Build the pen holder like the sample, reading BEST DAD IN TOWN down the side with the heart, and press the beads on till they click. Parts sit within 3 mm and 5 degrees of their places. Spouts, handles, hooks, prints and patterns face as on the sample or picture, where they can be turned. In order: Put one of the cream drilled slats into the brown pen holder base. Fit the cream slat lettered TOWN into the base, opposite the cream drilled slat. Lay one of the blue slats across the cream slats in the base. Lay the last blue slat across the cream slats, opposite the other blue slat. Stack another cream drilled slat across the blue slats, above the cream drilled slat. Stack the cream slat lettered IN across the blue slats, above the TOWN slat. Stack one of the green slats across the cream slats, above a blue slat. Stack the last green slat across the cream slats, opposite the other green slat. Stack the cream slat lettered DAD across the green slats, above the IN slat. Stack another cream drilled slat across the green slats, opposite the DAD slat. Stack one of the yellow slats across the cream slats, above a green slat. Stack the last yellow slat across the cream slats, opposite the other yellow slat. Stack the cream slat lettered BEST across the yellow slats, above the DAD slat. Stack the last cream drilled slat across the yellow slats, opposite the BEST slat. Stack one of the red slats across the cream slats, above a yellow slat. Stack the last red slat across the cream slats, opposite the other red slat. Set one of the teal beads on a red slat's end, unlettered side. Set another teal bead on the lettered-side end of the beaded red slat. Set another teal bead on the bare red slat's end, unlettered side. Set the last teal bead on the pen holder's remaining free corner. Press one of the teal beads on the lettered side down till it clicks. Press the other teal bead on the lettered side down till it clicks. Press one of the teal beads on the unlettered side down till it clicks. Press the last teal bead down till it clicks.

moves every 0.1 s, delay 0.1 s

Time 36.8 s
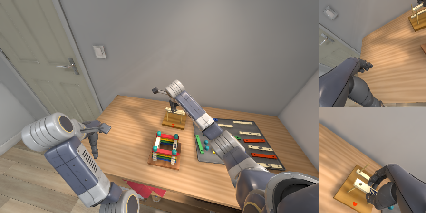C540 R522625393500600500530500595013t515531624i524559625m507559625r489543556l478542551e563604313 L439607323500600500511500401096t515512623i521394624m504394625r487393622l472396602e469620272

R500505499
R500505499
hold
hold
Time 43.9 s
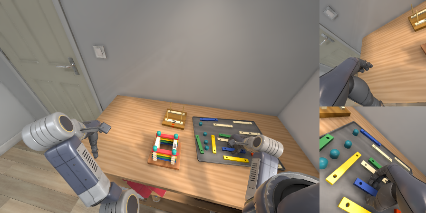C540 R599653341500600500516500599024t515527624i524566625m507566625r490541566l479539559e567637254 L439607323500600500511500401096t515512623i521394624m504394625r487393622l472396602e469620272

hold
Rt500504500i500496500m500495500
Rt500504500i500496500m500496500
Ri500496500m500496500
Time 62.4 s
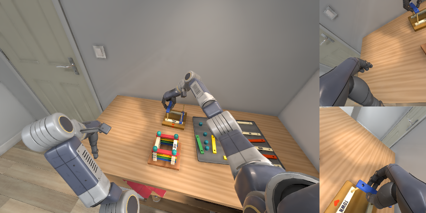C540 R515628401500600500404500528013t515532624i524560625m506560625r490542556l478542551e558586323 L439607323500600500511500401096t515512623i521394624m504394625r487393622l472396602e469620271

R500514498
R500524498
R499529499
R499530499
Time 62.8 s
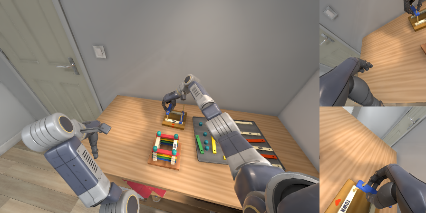C540 R515636401500600500404500528013t515532624i524560625m506560625r490542556l478542551e556589322 L439607323500600500511500401096t515512623i521394624m504394625r487393622l472396602e469620271

R500527498
R500518498
R500510498t500515495i499492497m500493497
Rt500505499i500497499m500498499
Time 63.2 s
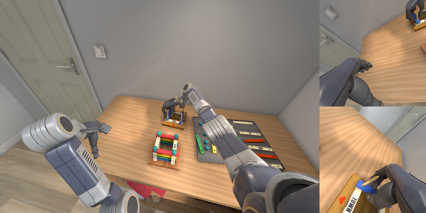C540 R515646401500600500404500528013t515532624i524560625m506560625r490542556l478542551e554591322 L439607323500600500511500401096t515512623i521394624m504394625r487393622l472396602e469620271

Rt500499500i500501500m500501500
Rt500498500i500502500m500502500
Rt500497500i500504500m500503500
Rt500497500i500504500m500504500
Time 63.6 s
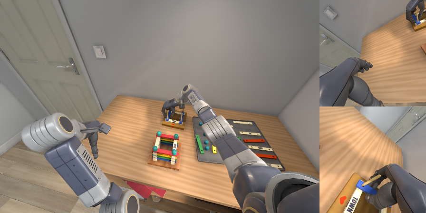C540 R515647401500600500404500528018t515530625i524562625m506562625r490542556l478542551e554591322 L439607323500600500511500401096t515512623i521394624m504394625r487393622l472396602e469620271

Ri500504500r500500501l500500501
R499499498r500500503
Rm500501500r500499503l501498505
Rr500498507l500499503
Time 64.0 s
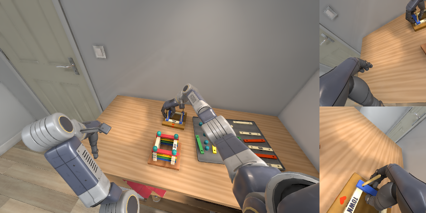C540 R515647401500600500404500528024t515527625i524566625m506566625r490542558l478541552e554591322 L439607323500600500511500401096t515512623i521394624m504394625r487393622l472396602e469620271

Rr500499505l500499502
R500499498l501498503
Rr500500502
Rr500500502l500500503
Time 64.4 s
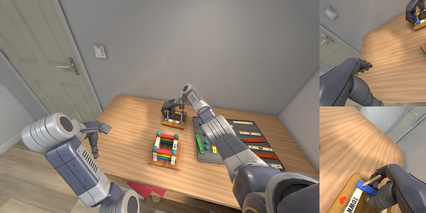C540 R515647401500600500404500528024t515527625i524567625m506566625r490541564l479539557e554591322 L439607323500600500511500401096t515512623i521394624m504394625r487393622l472396602e469620271

Rl500500501
Rr500500501l500500501
Rl500500501
R500499497
hold
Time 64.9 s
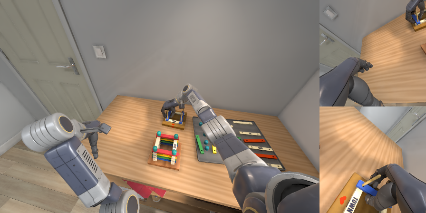C540 R515647401500600500404500528024t515527625i524567625m506566625r490540566l478539559e554591322 L439607323500600500511500401096t515512623i521394624m504394625r487393622l472396602e469620271

hold
hold
R500490498
R499480498e506494502
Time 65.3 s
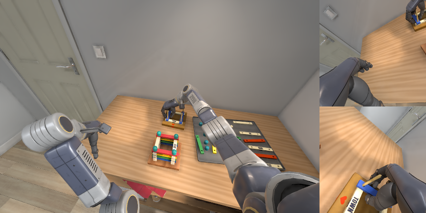C540 R516646401500600500404500528024t515527625i524567625m506566625r490540566l478539560e555591321 L439607323500600500511500401096t515512623i521394624m504394625r487393622l472396602e469620271

R500466498
R502456498500501500500
R511455497500505500500
R522464494500510500500
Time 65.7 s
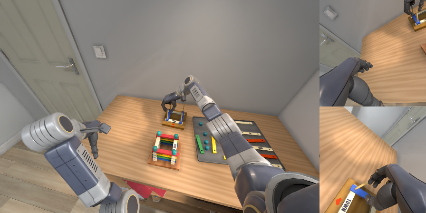C540 R518629401500600500405500531024t515527625i524567625m506566625r490540566l478539560e561588322 L439607323500600500511500401096t515512623i521394624m504394625r487393622l472396602e469620272

R532483492500515500500
R537500492500518500500
R539509492500519500500e529520481
R539511492500519500500
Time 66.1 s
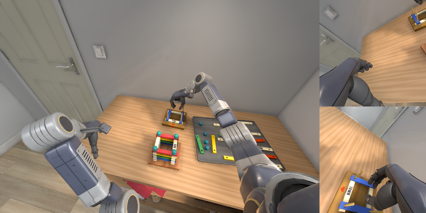C540 R533626398500600500416500554024t515527625i524567625m506566625r490540566l478539560e574596314 L439607323500600500511500401096t515512623i521394624m504394625r487393622l472396602e469620272

R539511492500518500500
R539510492500518500500
R539510492499519500500
R539511492500519500500
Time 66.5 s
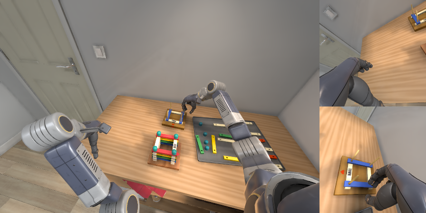C540 R550631395500600500435500576024t515527625i524567625m506566625r490540566l478539560e582604305 L439607323500600500511500401096t515512623i521394624m504394625r487393622l472396602e469620272

R539510492500518499500
R539510492500518499500e513509482
R539510493500519500500
R539510492500519500500
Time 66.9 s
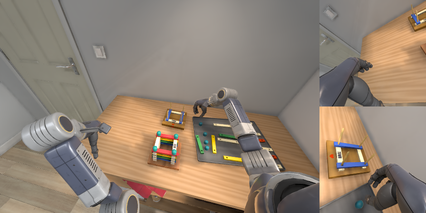C540 R568636392500600500459500591024t515527625i524567625m506566625r490540566l478539560e588609296 L439607323500600500511500401096t515512623i521394624m504394625r487393622l472396602e469620272

R538510492500518500500
R539510492500518499500
R539510492500519499500
R539510493500519500500
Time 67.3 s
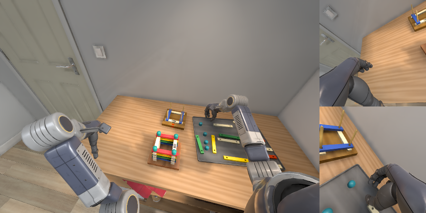C540 R585641388500600500486500599024t515527625i524567625m506566625r490540566l478539560e589614289 L439607323500600500511500401096t515512623i521394624m504394625r487393622l472396602e469620272

R538510493500518500500
R537509493500517499500
R529507494500514499500e504501494
R518505495500509500500
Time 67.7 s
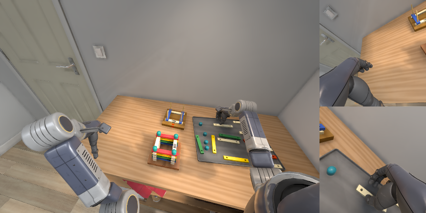C540 R600646386500600500511500599024t515527625i524567625m506566625r490540566l478539560e590615285 L439607323500600500511500401096t515512623i521394624m504394625r487393622l472396602e469620272

R509501497500504499500
hold
R499499499500500500500
hold
hold
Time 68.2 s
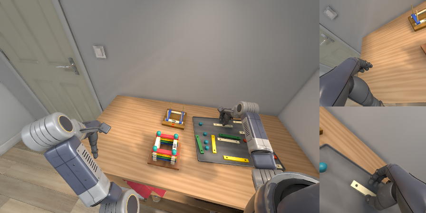C540 R603646385500600500515500599024t515527625i524567625m506566625r490540566l478539560e591615285 L439607323500600500511500401096t515512623i521394624m504394625r487393622l472396602e469620272

R499503499
R499508499
R499511499
R499512500
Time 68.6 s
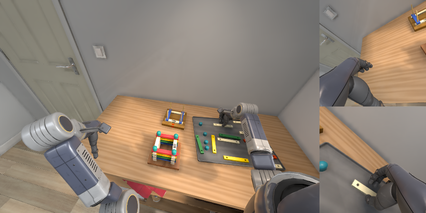C540 R603649385500600500515500599024t515527625i524567625m506566625r490540566l478539560e590616284 L439607323500600500511500401096t515512623i521394624m504394625r487393622l472396602e469620272

R499510499
R499508499
hold
hold
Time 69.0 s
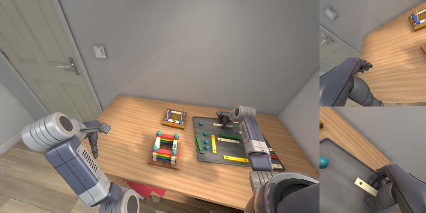C540 R603653386500600500515500599025t515527625i524566625m506566625r490540566l478539560e589617284 L439607323500600500511500401096t515512623i521394624m504394625r487393622l472396602e469620272

hold
Rt500506500i500495500m500495500
hold
Ri500495500m500495500
Rt500506500i500495500m500495500
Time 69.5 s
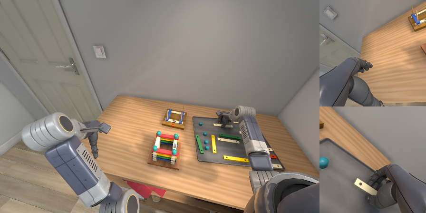C540 R603653386500600500515500599017t515530625i524562626m506562625r490540566l478539560e589617285 L439607323500600500511500401096t515512623i521394624m504394625r487393622l472396602e469620272

R500501499t501509498i499497499m500497499r500500499l501500499
Rt502516495i499494498m500495497r500500497l501501498
Rt502522492i498492497m500492496l501500497
Ri498491497m500492496r500500497l501500497
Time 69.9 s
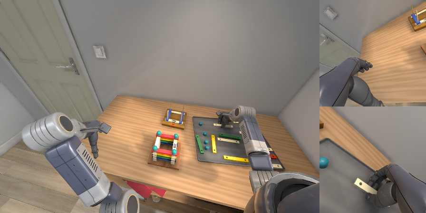C540 R603653386500600500515500599013t515533625i524561625m506561625r490541563l479539557e589617285 L439607323500600500511500401096t515512623i521394624m504394625r487393622l472396602e469620272

Rt502521493i498489497m499490496r500500497
Rt502520493i499489496r500500497l500500498
Rr500500497l500500498
hold
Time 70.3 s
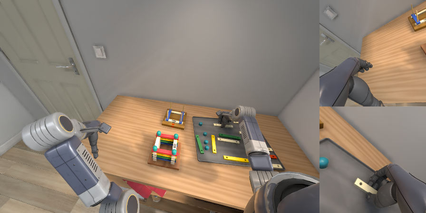C540 R603653386500600500515500599013t515533624i524560625m506560625r490540560l479539555e589617284 L439607323500600500511500401096t515512623i521394624m504394625r487393622l472396602e469620272

Rr500501497l500501498
R499496498
R499487498
R494474501501501500500r499501498l500501499
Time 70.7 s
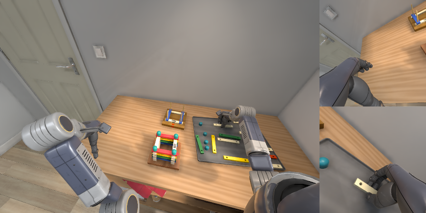C540 R603651385500600500515500599013t515533624i524560625m506560625r490541557l479540553e589617284 L439607323500600500511500401096t515512623i521394624m504394625r487393622l472396602e469620272

R484463505
R470462510500502499500
R458470515500503499500r500501499l500501499e496487522
R451479517500503500500e492487523
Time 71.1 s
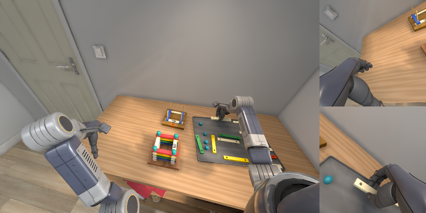C540 R591637390500600500518500598013t515533624i524560625m506560625r490542556l478541551e589613291 L439607323500600500511500401096t515512623i521394624m504394625r487393622l472396602e469620272

R451481517
R450480517500502500500
R450481517500503500500
R450481517500503500500
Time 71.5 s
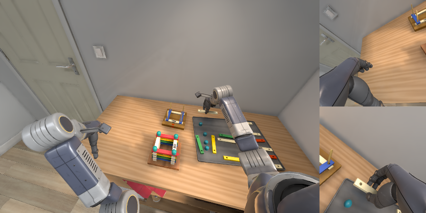C540 R570629398500600500522500598013t515533624i524560625m506560625r490543556l478542551e583607302 L439607323500600500511500401096t515512623i521394624m504394625r487393622l472396602e469620271

R451481517500503500500
R451482517500503500500
R450484517501503500500
R449487517501503500500e469477525
